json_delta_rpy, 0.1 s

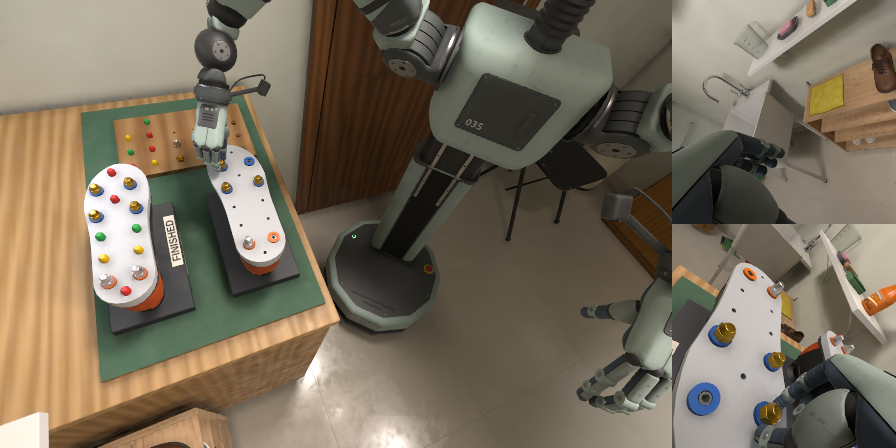R 379 -479 189, 1 0 -100, 96 27 1, 8, tips 13 25 104, 12 55 106, 6 36 62, -8 34 55. L 545 133 380, 0 0 -100, -100 0 0, 81, tips 13 10 103, 18 -89 104, 3 -89 105, -11 -90 102. Base. Camera 750 -158 737, -53 -8 -84, -38 91 15

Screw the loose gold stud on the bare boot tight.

{"right": {"position": {"x": 0.2, "y": 0.6, "z": 0.2}, "grip": 0.06, "thumb": {"thumb_x": 0.0, "thumb_y": 0.9, "thumb_z": 0.0}, "index": {"index_x": -0.1, "index_y": 1.3, "index_z": -0.4}}, "left": {"position": {"x": 0.2, "y": 0.7, "z": -0.2}}}
